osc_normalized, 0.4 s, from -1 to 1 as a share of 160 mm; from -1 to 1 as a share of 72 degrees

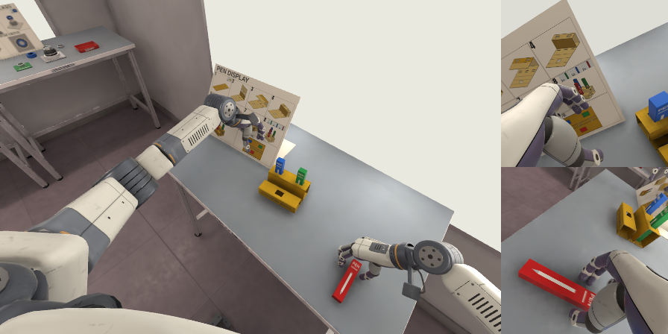R 413 -201 868, -15 7 -99, 42 91 0, 44, tips 15 17 124, 24 76 126, 6 76 125, -10 40 65, -21 39 59. L 717 185 992, -6 -17 -98, -95 31 0, 64, tips 15 -7 124, 23 -86 125, 6 -86 125, -10 -40 66, -21 -40 59. Camera 125 22 1558, 63 19 -75, 29 -96 0

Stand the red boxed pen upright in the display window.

[0.003, 0.000, -0.008, 0.000, 0.000, 0.000, 0.27, -0.001, 0.030, 0.000, -0.001, -0.042, 0.000, 0.001, -0.027, 0.004, 0.000, 0.000, 0.000, 0.000, 0.000, 0.000, 0.000, 0.000, 0.000, 0.000, 0.000, 0.000, -0.35, 0.000, 0.000, 0.000, 0.000, 0.000, 0.000, 0.000, 0.000, 0.000, 0.000, 0.000, 0.000, 0.000, 0.000, 0.000]
